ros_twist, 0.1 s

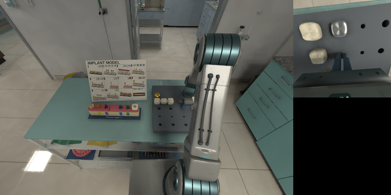R 511 -107 65, 0 1 -100, -100 4 0, 7. Base. Camera 2 149 736, 66 -1 -75, -2 -100 0

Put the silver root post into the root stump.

twist: {linear: {x: 0.000, y: 0.000, z: 0.000}, angular: {x: 0.00, y: 0.00, z: 0.00}}
gripper: {position: 0.000}
cmd_vel: {linear: {x: 0.000, y: 0.000}, angular: {z: 0.00}}
